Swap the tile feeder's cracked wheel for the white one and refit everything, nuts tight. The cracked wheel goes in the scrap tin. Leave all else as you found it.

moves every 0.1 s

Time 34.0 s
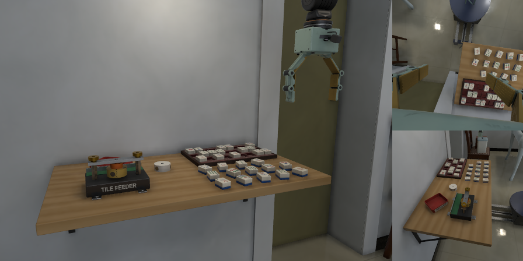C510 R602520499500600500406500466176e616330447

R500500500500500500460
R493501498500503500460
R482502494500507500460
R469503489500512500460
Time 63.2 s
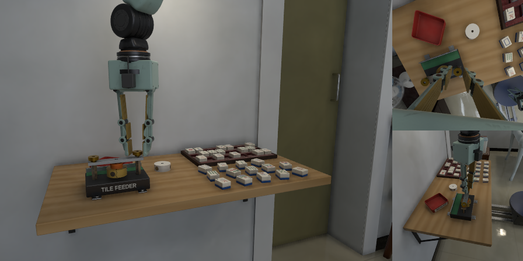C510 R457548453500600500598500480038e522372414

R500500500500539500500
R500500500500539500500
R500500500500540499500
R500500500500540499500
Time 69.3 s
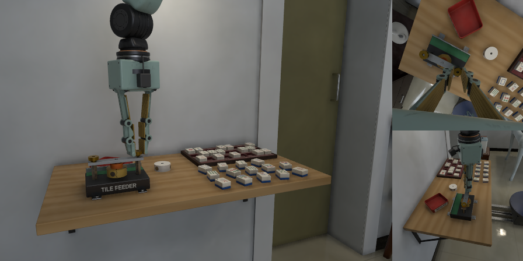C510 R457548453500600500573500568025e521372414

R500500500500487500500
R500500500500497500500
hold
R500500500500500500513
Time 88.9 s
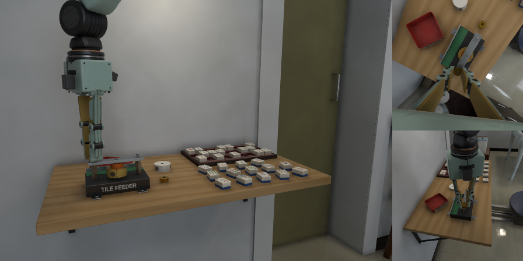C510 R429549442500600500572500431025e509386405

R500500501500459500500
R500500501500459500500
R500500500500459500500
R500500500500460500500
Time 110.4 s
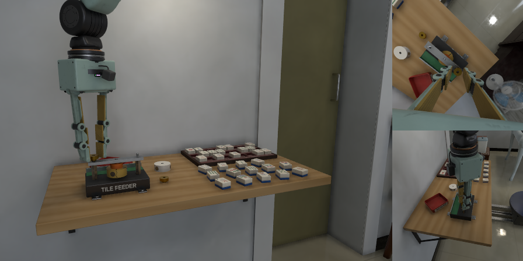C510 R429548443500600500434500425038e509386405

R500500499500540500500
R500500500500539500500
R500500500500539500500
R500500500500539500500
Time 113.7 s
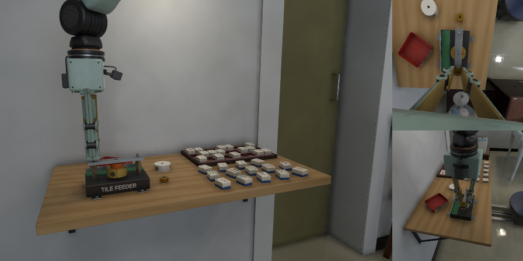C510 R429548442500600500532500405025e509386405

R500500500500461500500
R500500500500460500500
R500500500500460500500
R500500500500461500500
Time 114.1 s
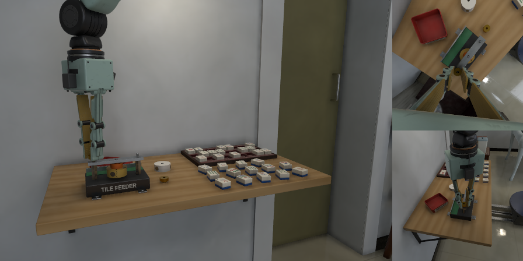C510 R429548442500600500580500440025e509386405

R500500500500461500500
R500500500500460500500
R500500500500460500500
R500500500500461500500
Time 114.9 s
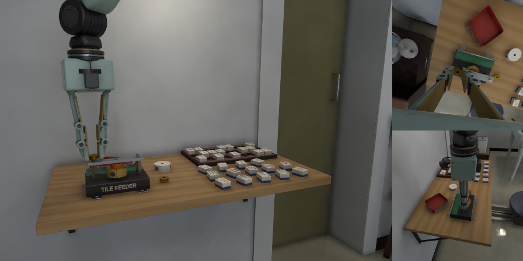C510 R429548442500600500585500553025e509386405

R500500500500461500500
R500500500500471500500
R500500500500487500500
hold
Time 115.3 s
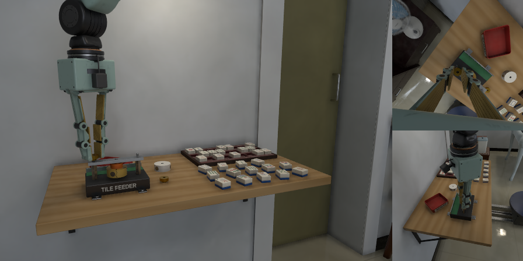C510 R429548442500600500562500579025e509386405

hold
R500500500500500500513
hold
hold
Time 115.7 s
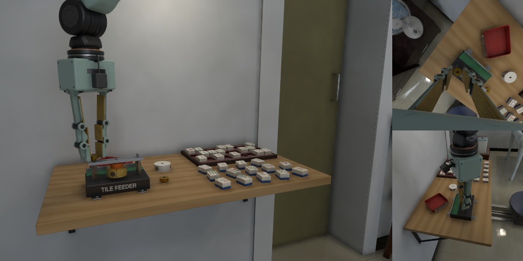C510 R429548442500600500562500579038e509386405

hold
R500500500500504500500
R500500500500519500500
R500500500500533500500
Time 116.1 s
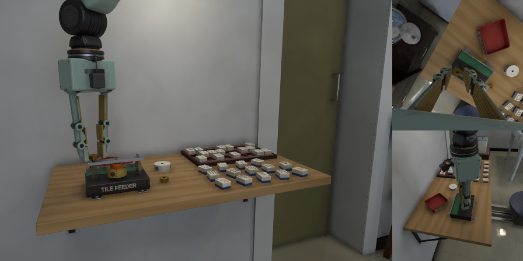C510 R429548442500600500576500565038e509386405

R500500500500539500500
R500500500500540500500
R500500500500540500500
R500500500500539500500
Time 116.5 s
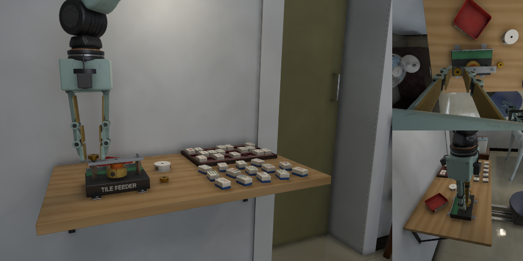C510 R429548442500600500599500511038e509386405

R500500500500539500500
R500500500500539500500
R500500500500539500500
R500500500500540500500
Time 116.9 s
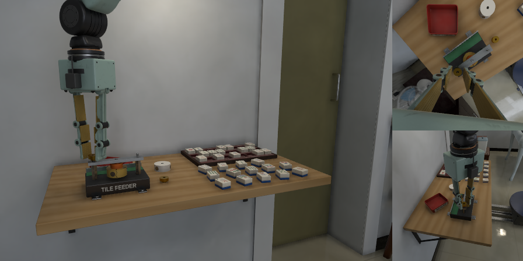C510 R429548443500600500588500453038e509385405

R500500500500540500500
R500500500500539500500
R500500500500539500500
R500500500500540500500
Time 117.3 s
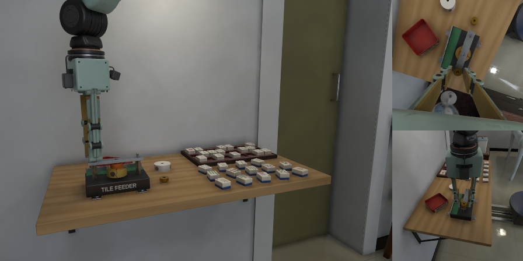C510 R429548443500600500545500411038e509385405

R500500500500539500500
R500500500500539500500
R500500500500539500500
R500500500500539500500
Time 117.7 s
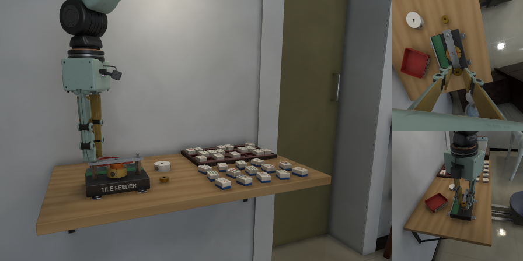C510 R429548443500600500487500401038e509385405

R500500500500540500500
R500500500500540500500
R500500500500539500500
R500500500499539500500
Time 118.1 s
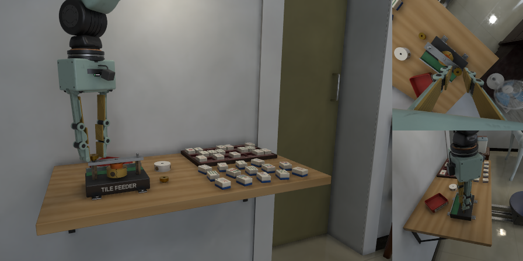C510 R429548443500600500433500426038e509385404

R500500500499539500500
R500500500500540500500
R500500499500540500500
R500500500500539500500
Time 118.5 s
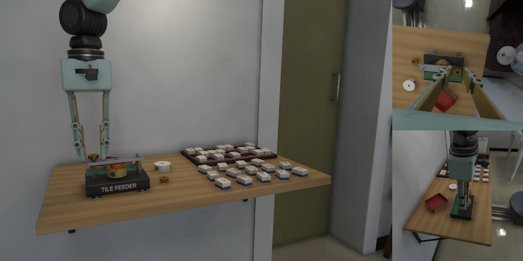C510 R429548442500600500403500477038e509385405

R500500500500539500500
R500500500500539500500
R500500500500539500500
R500500500500540500500
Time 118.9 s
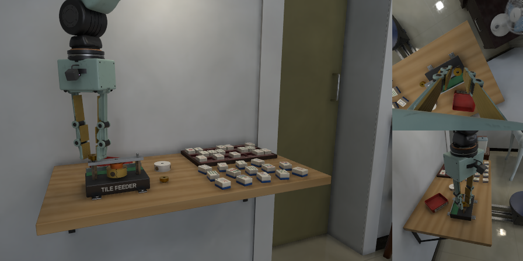C510 R429548443500600500407500536038e509385405

R500500500500538500481
R500500500500524500500
R500500500500509500500
hold
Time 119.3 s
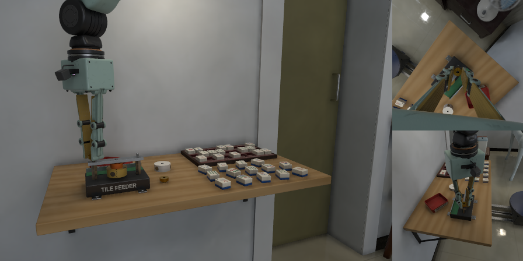C510 R429548443500600500422500563025e509385405

R500500500500498500500
R500500500500484500500
R500500500500469500493
R500500500500461500504
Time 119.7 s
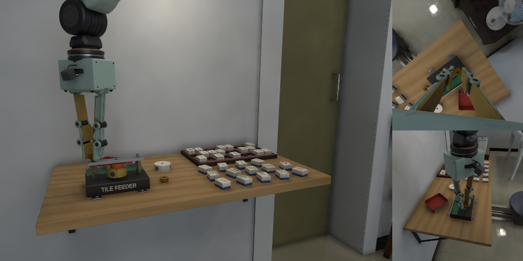C510 R429548443500600500406500535025e509385405

R500500500500460500500
R500500500500461500500
R500500500500460500500
R500500500500460500500
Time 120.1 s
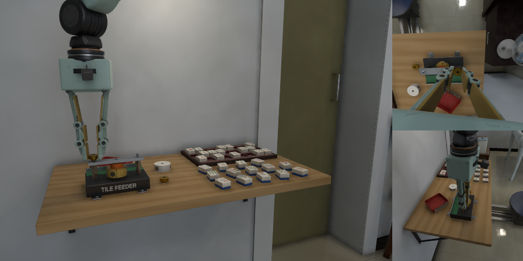C510 R429548443500600500403500476025e509385405

R500500500500461500500
R500500500500461500500
R500500500500460500500
R500500500500460500500
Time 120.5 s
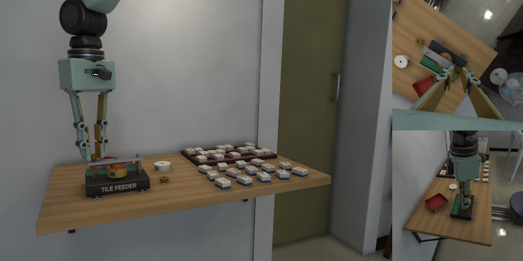C510 R429548443500600500434500425025e509385405

R500500500500460500500
R500500500500461500500
R500500500500461500500
R500500500500461500500
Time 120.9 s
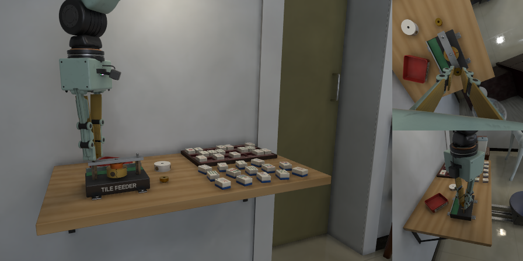C510 R429548442500600500488500401025e509385405

R500500500500460500500
R500500500500460500500
R500500500500460500500
R500500500500461500500
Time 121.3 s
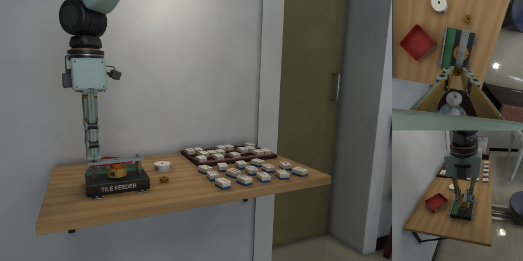C510 R429548442500600500547500412025e509385405

R500500500500461500500
R500500500500461500500
R500500500500460500500
R500500500500460500500
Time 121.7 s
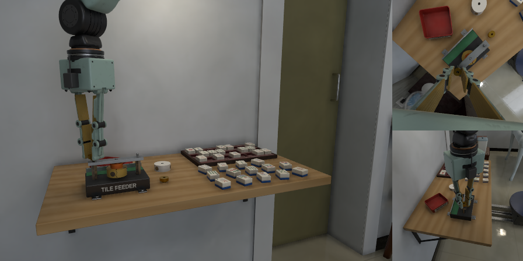C510 R429548442500600500589500454025e509385405

R500500500500460500500
R500500500500460500500
R500500500500461500500
R500500500500461500500
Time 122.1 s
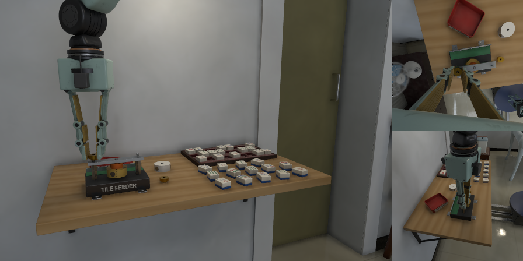C510 R429548442500600500599500512025e509385405

R500500500500461500500
R500500500500461500500
R500500500500460500500
R500500500500461500500
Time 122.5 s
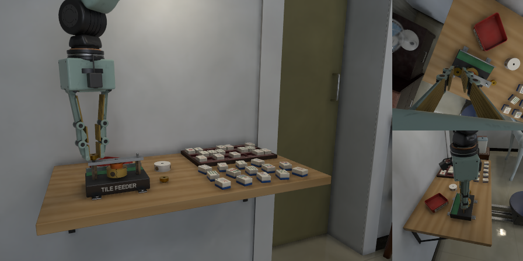C510 R429548442500600500575500567025e509385404

R500499500500473500500
R500497500500488500500
hold
hold
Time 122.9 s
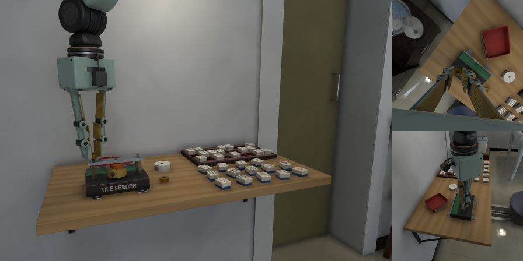C510 R429547442500600500562500579025e509385404

hold
R500498500
R500495500
R500493500
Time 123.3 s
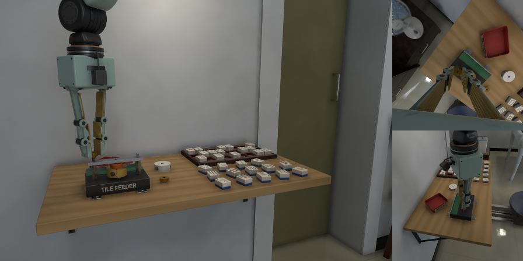C510 R429546442500600500562500579025e510384404

R499490500500502500500
R491484496500511500500
R481480492500520500500
R468489486500526499500
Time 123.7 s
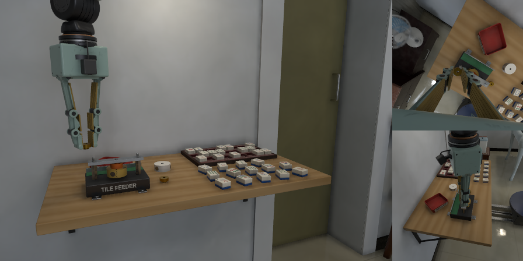C510 R423539440500600500577500564025e510382402

R460504484500529500500
R466526486500531500500
R479541492500531501500
R490550497501530503500
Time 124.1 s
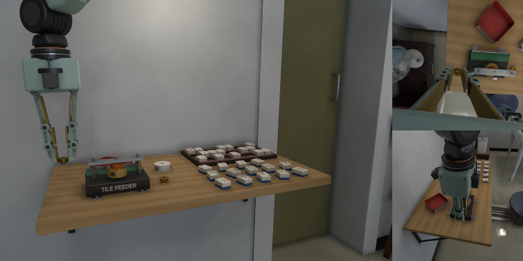C510 R411551436503600499597498523025e501399399

R497550499501527503500
R500542500501522502500
R501534501500517502500
R501522500500509501500
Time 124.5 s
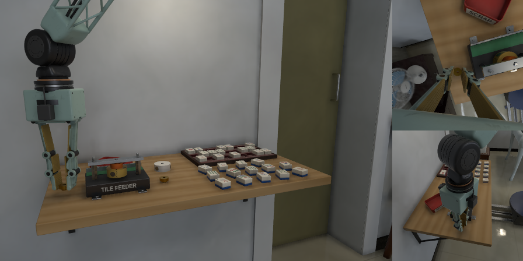C510 R411568435501600500600499493025e498411400

R501513500
R500507500
R500505500
hold
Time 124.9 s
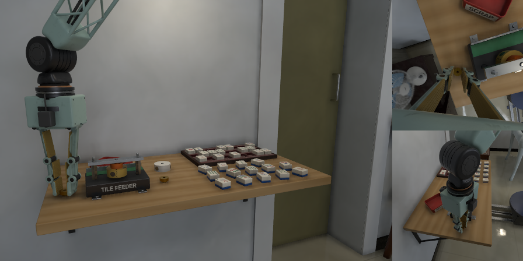C510 R411570435500600500600500492025e497414400

R500501500
hold
hold
R500501500500500500513
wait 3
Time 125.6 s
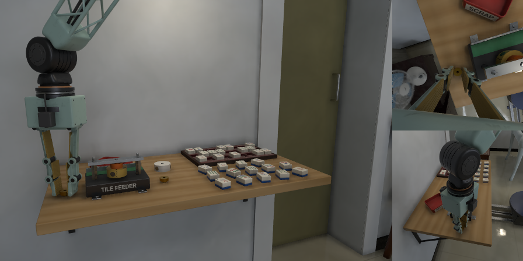C510 R411571435500600500600500492036e497414400

hold
hold
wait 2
R500497500
R500495500
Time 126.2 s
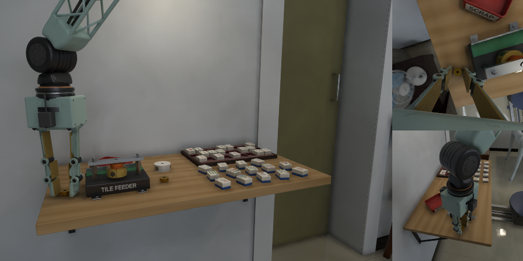C510 R411570435500600500600500492038e497414400

R500491500
R500488500500502500500
R500476500500509500500
R500463500500517500500
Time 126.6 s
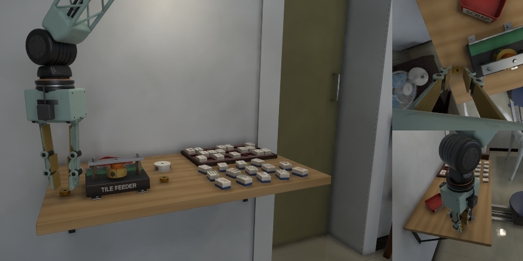C510 R411564435500600500599500486038e498409400

R501451500500523500500
R504449502500526499500
R517456507499530499500
R532468513499532499500
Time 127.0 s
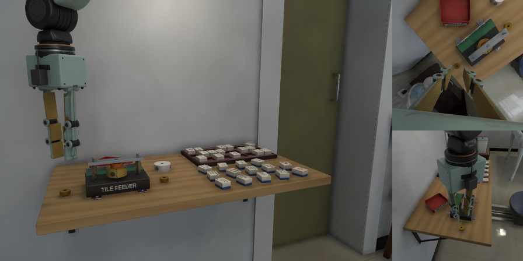C510 R414544436499600501586501450038e504391399

R544483519499531499500
R549494520499529499500
R549502520499527498500
R545503519499525498500
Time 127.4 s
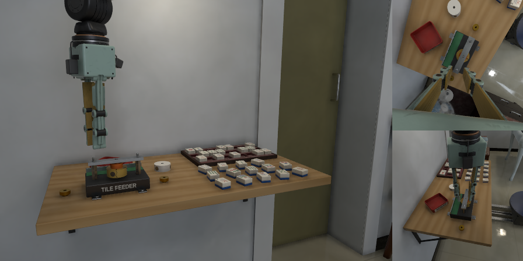C510 R434540444498600500556501417038e514376405

R532510513499521498500
R517516507500516498500
R505513503500508498500
R502505501500502498500
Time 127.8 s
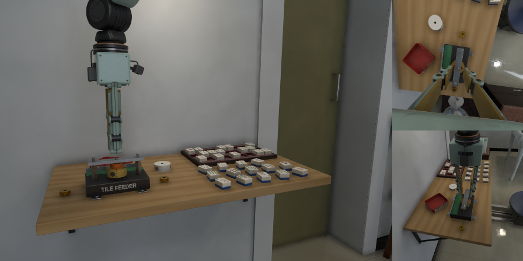C510 R443544447499600500534500406038e517375409

hold
hold
hold
hold
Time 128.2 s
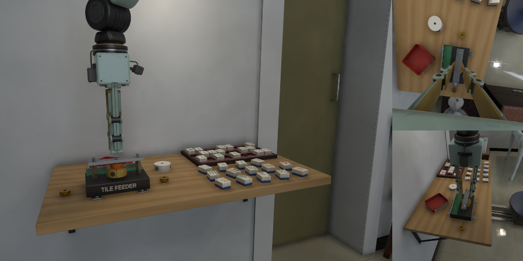C510 R443544448500600500534500406038e516376409

hold
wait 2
R500509500
R500517500
R499518500
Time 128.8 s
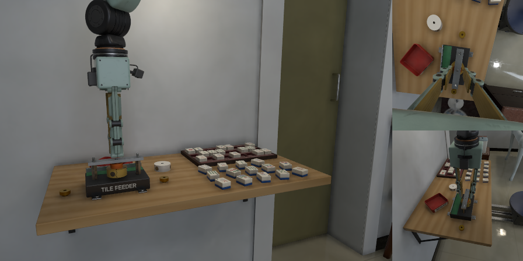C510 R443548448500600500534499406038e515379409

R500510500
R500505500
R500504500
hold
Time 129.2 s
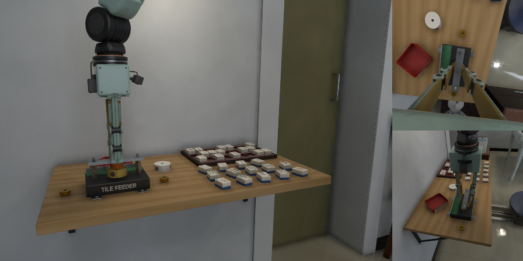C510 R443551448500600500534500406038e514381410

hold
R500500500500500500478
hold
hold
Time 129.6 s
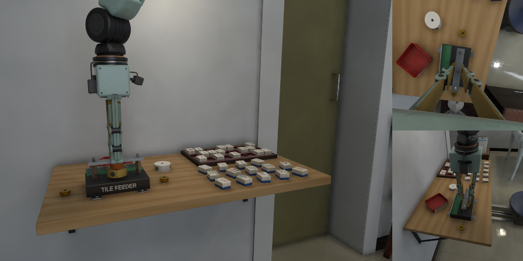C510 R443552448500600500534500406024e514381410

hold
hold
hold
R500499500500500500492
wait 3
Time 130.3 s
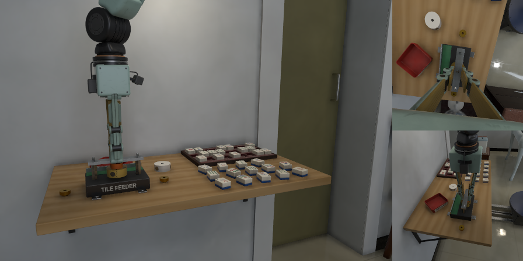C510 R443552448500600500534500406023e514381410

R500498500
R500496500
R500493500
R500491500
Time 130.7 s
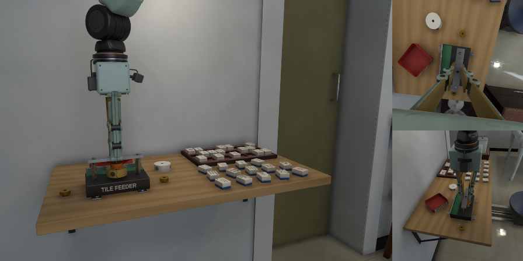C510 R443549448500600500534500406023e515380410

R500487500
R501483499
R503479492
R507478483
